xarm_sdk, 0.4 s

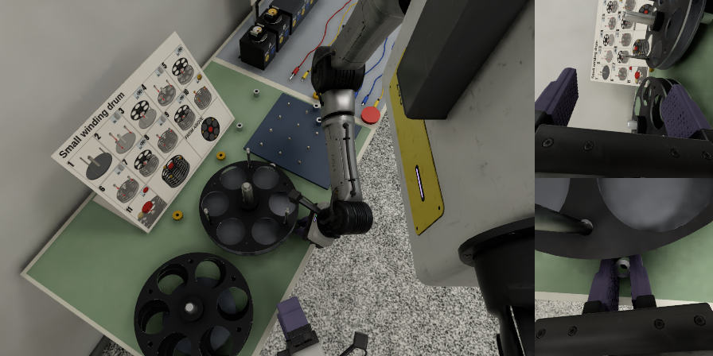R 161 -78 22, 48 -15 -86, -32 -95 -1, 16. L 210 139 172, 38 -92 -5, -2 4 -100, 94. Base. Camera 243 225 880, 1 -46 -89, -100 -1 -1
right.set_servo_cartesian([161.3, -78.1, 21.8, -179.6, -30.1, -18.6])
right.set_gripper_position(143)
left.set_servo_cartesian([210.3, 138.7, 171.6, -92.9, -0.2, -157.5])
left.set_gripper_position(846)
base.move(0.0, 0.0, 0.0)

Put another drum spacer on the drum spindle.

right.set_servo_cartesian([160.7, -63.4, 57.1, -179.6, -30.1, -18.4])
right.set_gripper_position(0)
